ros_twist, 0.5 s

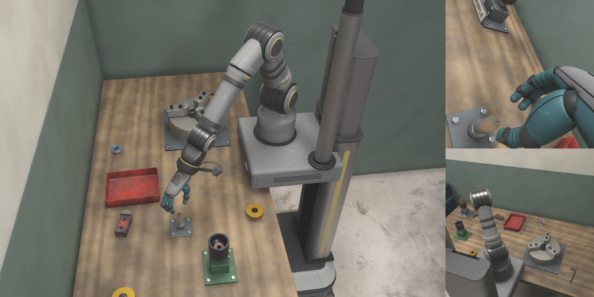R 409 295 104, 0 0 -100, 83 56 0, 34, tips 12 16 105, 20 63 106, 5 62 105. Base. Camera 381 1134 1085, -9 -73 -67, -99 12 0

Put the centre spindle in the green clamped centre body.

twist: {linear: {x: -0.002, y: 0.000, z: -0.077}, angular: {x: 0.00, y: 0.00, z: 0.00}}
gripper: {position: 0.034}
thumb: {thumb_x: 0.000, thumb_y: 0.000, thumb_z: 0.000}
index: {index_x: 0.000, index_y: 0.000, index_z: 0.000}
middle: {middle_x: 0.000, middle_y: 0.000, middle_z: 0.000}
cmd_vel: {linear: {x: 0.000, y: 0.000}, angular: {z: 0.000}}
